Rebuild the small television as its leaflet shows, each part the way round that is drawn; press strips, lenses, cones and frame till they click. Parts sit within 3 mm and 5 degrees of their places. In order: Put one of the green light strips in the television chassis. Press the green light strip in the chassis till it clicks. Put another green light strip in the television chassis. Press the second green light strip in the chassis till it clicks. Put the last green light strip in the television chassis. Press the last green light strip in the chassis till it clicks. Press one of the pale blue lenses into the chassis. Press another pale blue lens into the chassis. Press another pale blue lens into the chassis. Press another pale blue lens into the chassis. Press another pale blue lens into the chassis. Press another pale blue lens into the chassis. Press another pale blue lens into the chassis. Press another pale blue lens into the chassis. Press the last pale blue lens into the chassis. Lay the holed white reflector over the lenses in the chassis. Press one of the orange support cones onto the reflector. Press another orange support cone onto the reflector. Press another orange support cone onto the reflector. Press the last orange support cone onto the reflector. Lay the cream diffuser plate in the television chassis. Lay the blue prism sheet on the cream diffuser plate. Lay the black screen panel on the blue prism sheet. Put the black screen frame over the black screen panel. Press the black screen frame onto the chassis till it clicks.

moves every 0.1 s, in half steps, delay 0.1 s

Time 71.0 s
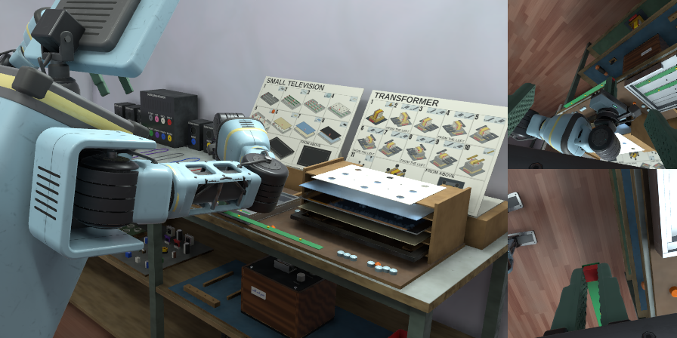C516 R483618574496600496568506573013e505576503 L419544574543588480525510596110e336540612

B504506500
B506510500
B509514500
B512517500
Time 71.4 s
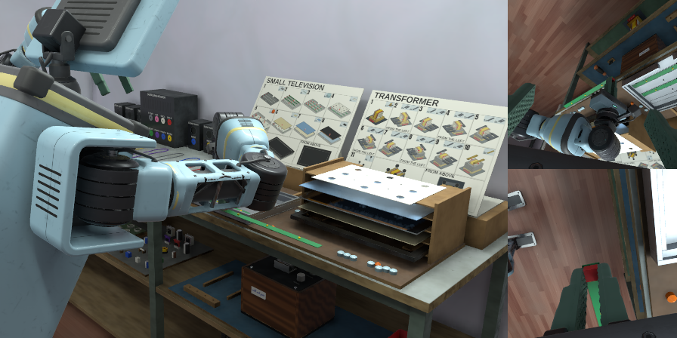C516 R483618578496600496568506573013e504576505 L418544577543588480525509596110e336540614

B514521500
B516524500
B518528501
B520530501
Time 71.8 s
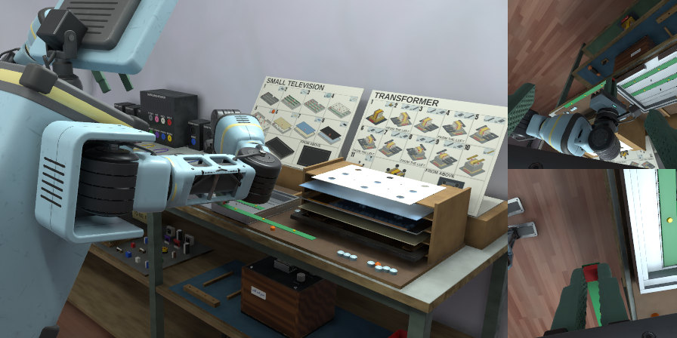C516 R480618591496600496568506573013e501576520 L415544591543588480525509596110e333540628

B521533500
B522534500
B524536500
B525537501
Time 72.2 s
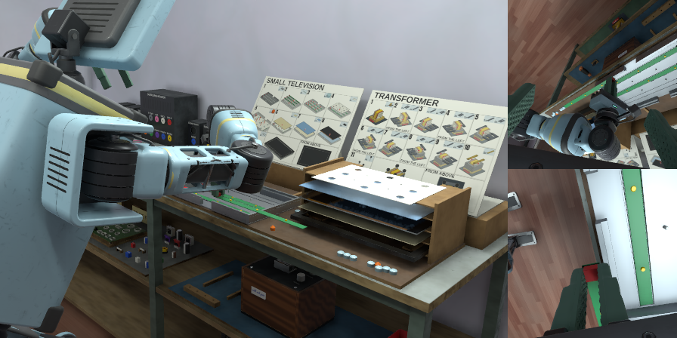C516 R476618606496600496568506573013e498576532 L412544606543588480525509596110e330540641

B525538501
B525538500
B525538500
B524538500
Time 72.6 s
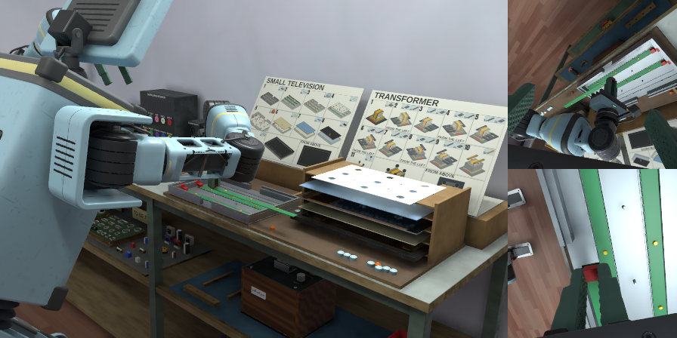C516 R472618626496600496568506573013e494576552 L407544625543588480525510596110e325540660

B524537501
B523536501
B522534500
B521531500
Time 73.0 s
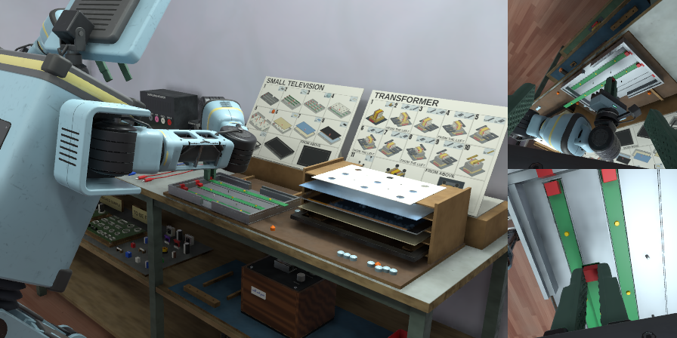C516 R467618645496600496568506573013e490576571 L403544644543588480525510596110e320540679

B519528500
B517526500
B515523500
B513520501
